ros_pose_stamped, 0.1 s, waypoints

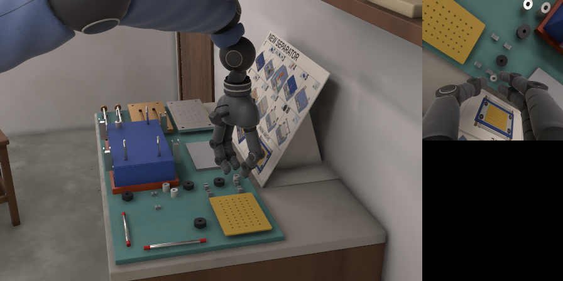R 837 -122 53, 0 0 -100, -55 84 0, 20, tips 0 -22 176, 15 21 178, -15 21 178. Base. Camera 577 -1286 650, 15 90 -41, 98 -18 -2
pose: {position: {x: 0.8369, y: -0.1217, z: 0.0528}, orientation: {x: -0.285, y: 0.959, z: -0.002, w: 0.000}}
gripper: {position: 0.0204}
thumb: {thumb_x: 0.0000, thumb_y: -0.0220, thumb_z: 0.1764}
index: {index_x: 0.0152, index_y: 0.0208, index_z: 0.1780}
middle: {middle_x: -0.0152, middle_y: 0.0210, middle_z: 0.1777}
base: {forward: 0.0000, left: 0.0000, turn_left: 0.000}

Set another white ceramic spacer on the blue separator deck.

pose: {position: {x: 0.8379, y: -0.1216, z: 0.0404}, orientation: {x: -0.289, y: 0.957, z: 0.000, w: 0.000}}
gripper: {position: 0.0201}
thumb: {thumb_x: 0.0000, thumb_y: -0.0221, thumb_z: 0.1764}
index: {index_x: 0.0152, index_y: 0.0211, index_z: 0.1780}
middle: {middle_x: -0.0152, middle_y: 0.0211, middle_z: 0.1777}
